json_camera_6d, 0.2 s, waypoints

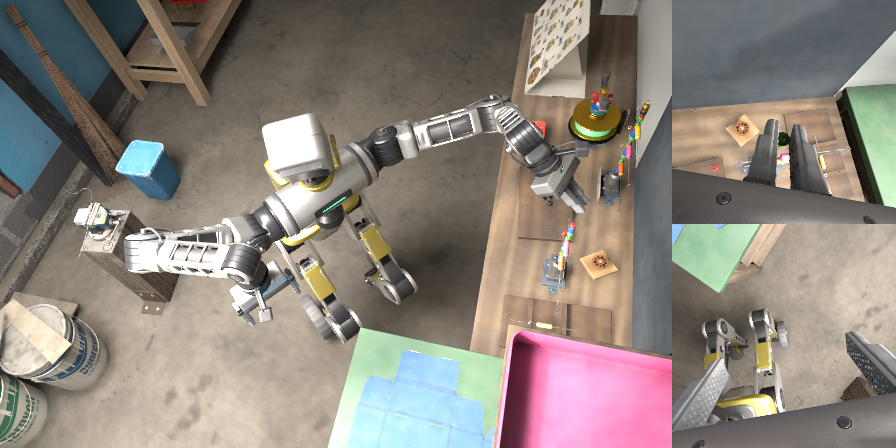R -140 181 1156, 19 51 84, -82 56 -16, 110. L 541 -44 1137, 70 65 28, -57 75 -33, 12. Base. Camera 1388, -19 -51 -84
{"right": {"position": [-0.140, 0.181, 1.156], "rotation": [0.546, 0.653, -0.524, -0.816, 0.556, -0.159], "gripper": 0.110}, "left": {"position": [0.541, -0.044, 1.137], "rotation": [0.433, -0.073, -0.899, -0.567, 0.753, -0.334], "gripper": 0.012}, "base": [0.000, 0.000, 0.000]}

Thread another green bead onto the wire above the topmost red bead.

{"right": {"position": [-0.140, 0.181, 1.156], "rotation": [0.546, 0.653, -0.524, -0.816, 0.555, -0.159], "gripper": 0.110}, "left": {"position": [0.545, -0.033, 1.156], "rotation": [0.433, -0.072, -0.898, -0.567, 0.753, -0.334], "gripper": 0.009}, "base": [0.000, 0.000, 0.000]}
